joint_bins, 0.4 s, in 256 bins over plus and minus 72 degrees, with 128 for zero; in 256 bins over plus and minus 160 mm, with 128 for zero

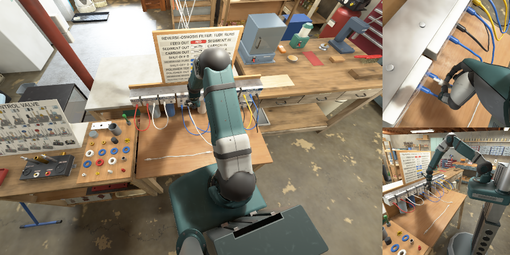R joints 6 52 96 24 107, 628 -28 199, 34 54 -77, -22 -75 -63, 2, tips 18 34 106, 20 57 108, 6 46 62. Torso joints 843. Base. Head -18 58. Camera 5 152 980, 50 -16 -85, -31 -95 0

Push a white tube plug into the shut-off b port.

128 129 126 127 129 0 128 128 128 128 128 128 128 128 128 128 128 128 128 128 128
